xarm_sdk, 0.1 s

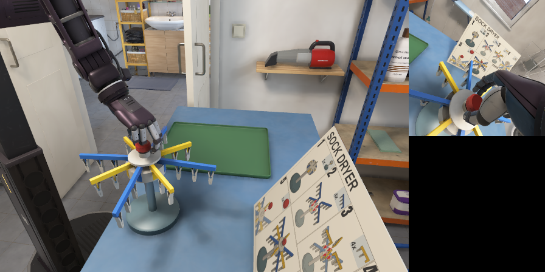R 27 -561 222, 0 0 -100, 18 -98 0, 39, tips 13 13 104, 19 65 105, 5 65 106, -8 34 55, -18 33 50. Base. Camera -286 -998 556, 66 55 -52, 64 -77 -1
arm.set_servo_cartesian([27.3, -560.7, 222.4, -179.9, -0.2, 10.2])
arm.set_gripper_position(413)
arm.move_thumb(12.9, 13.4, 104.5)
arm.move_index(19.5, 64.9, 105.5)
arm.move_middle(5.3, 65.5, 105.8)
arm.move_ring(-8.0, 33.9, 54.8)
arm.move_little(-17.9, 32.6, 49.8)
base.move(0.0, 0.0, 0.0)

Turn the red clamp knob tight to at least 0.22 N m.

arm.set_servo_cartesian([24.8, -560.0, 221.8, -179.9, -0.3, 31.2])
arm.set_gripper_position(350)
arm.move_thumb(12.9, 18.4, 104.5)
arm.move_index(19.5, 59.9, 105.5)
arm.move_middle(5.3, 59.5, 105.8)
arm.move_ring(-8.0, 33.9, 55.8)
arm.move_little(-18.2, 33.1, 49.4)
